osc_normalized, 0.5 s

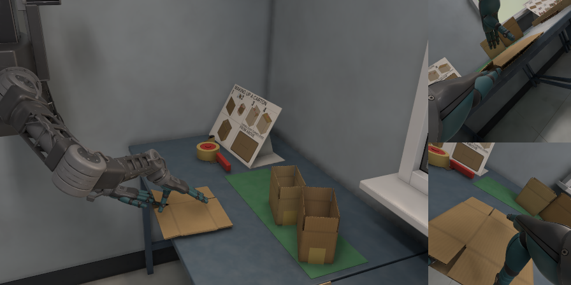R 483 -236 856, -5 8 -100, 100 -1 -5, 96, tips -1 -12 120, 27 145 96, 5 154 101, -18 147 95. L 362 -99 756, 32 -10 -94, -90 28 -34, 30, tips 55 -104 75, 27 -143 97, 4 -155 101, -18 -145 97. Base. Camera 197 -1432 1652, 31 86 -41, 94 -33 1

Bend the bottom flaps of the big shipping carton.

[-0.479, -0.082, 0.002, 0.044, -0.478, 0.401, -1.00, 0.000, 0.000, 0.000, 0.000, 0.000, 0.000, 0.000, -0.010, 0.011, 0.000, 0.000, 0.000, -0.004, 0.000, -0.010, 0.000, 0.023, 0.006, 0.66, 0.000, 0.000, 0.000, 0.000, -0.009, -0.006, 0.002, 0.002, -0.001, 0.002, 0.001, -0.002, 0.000, 0.000, 0.000]
